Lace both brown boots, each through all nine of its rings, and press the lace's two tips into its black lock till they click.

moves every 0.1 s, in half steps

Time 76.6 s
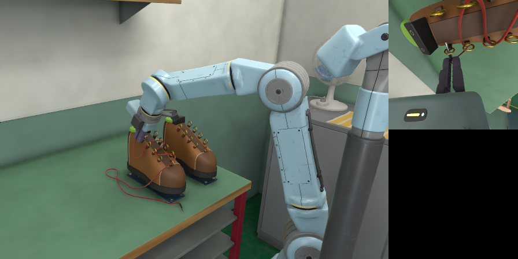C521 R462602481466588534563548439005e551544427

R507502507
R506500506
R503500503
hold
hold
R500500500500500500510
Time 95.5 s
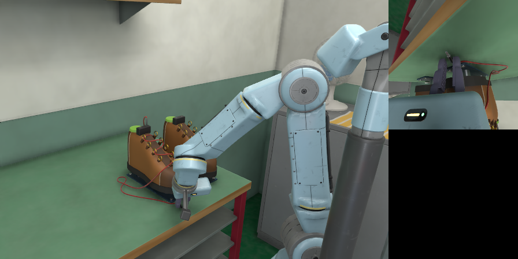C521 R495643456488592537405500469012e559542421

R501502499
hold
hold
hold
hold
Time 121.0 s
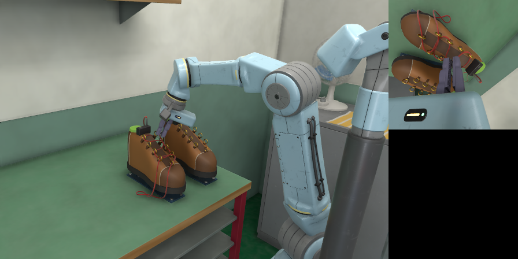C521 R477595478465594501407466486005e550544418

R468472530536424469500
R464476531535418470500e431528516
R469480529528416474500e444526520
R473488524518414481500
R476496519511412486500
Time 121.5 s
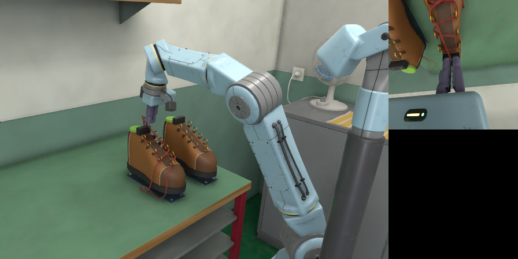C521 R469589486486598510443500418005e533550424

R480500514504412487500
R482502513501410487500
R483504514500412489500
R482502513498410487500
R483504514498412487500e468526538
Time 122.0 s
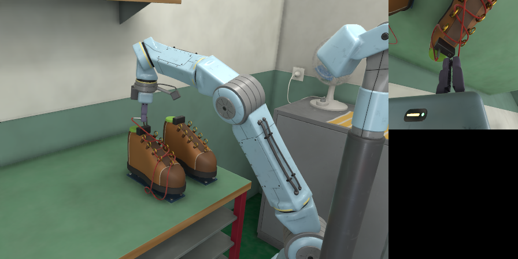C521 R464589490493600502524504403005e527555436

R483506514500414489500e471526533
R490512513500426492500
R503524511500454494500
R511528508500478497500
R511524506
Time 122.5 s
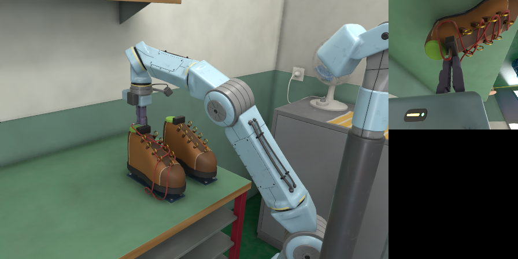C521 R463594493500600500571500430005e523559441

R509514503
hold
R500500500
hold
hold
hold
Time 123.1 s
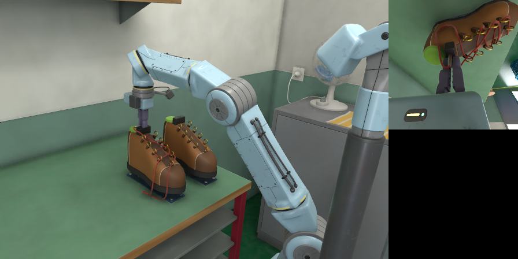C521 R464596494500600500571500430005e524558441

R500500500500500500510
R500500500500498500507
hold
R500500500500500500500
R499500496
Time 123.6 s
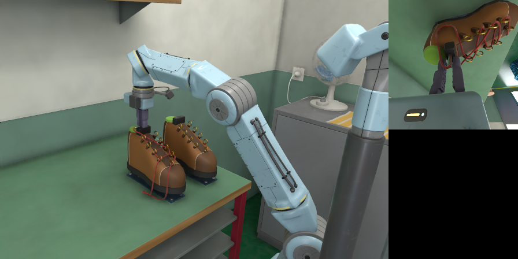C521 R464596494500600500572500430013e524558441

R494498489
R487498479
R477500472
R476502476501500499500
R486502492
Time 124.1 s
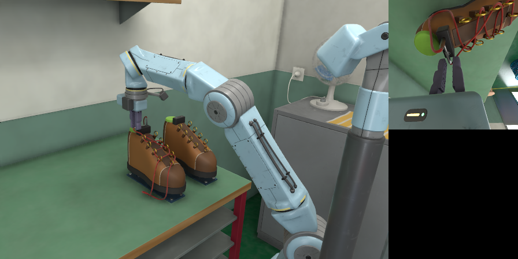C521 R459596488500600500572500431013e523559439

R496500501
R500500503
hold
R500500500500500500487
hold
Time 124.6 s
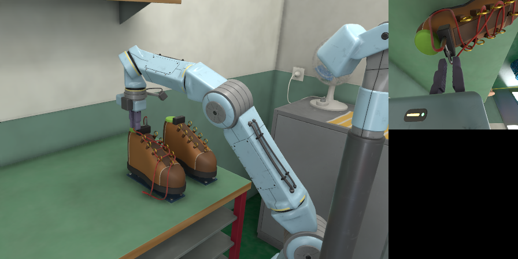C521 R459596489500600500572500430010e522559439

hold
hold
hold
hold
hold
hold
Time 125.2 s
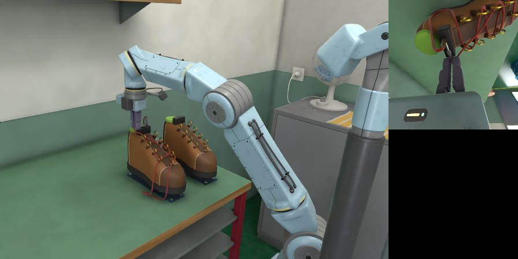C521 R459596489500600500572500430005e522559439

R491488494497500506500
R483472486494498511500
R470454473500496525500
R459446459506496540500
R467460445510496541500e553458443
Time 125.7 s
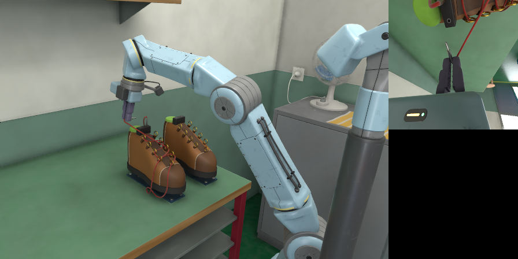C521 R452586482478598501572517433005e526556436

R481484439513496538500e569454433
R492506431512496537500
R505522429512496534500
R515536439509496528500
R531542463506498523500
